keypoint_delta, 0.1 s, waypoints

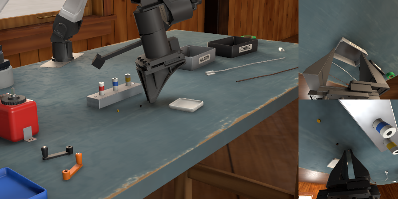R -2 321 993, 25 97 7, -30 1 95, 14. L 48 215 1347, 0 100 4, 23 -4 97, 75. Camera 1136, 0 31 95, 100 1 0

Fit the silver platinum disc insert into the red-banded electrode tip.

R499500501499500507505500488 L500500500
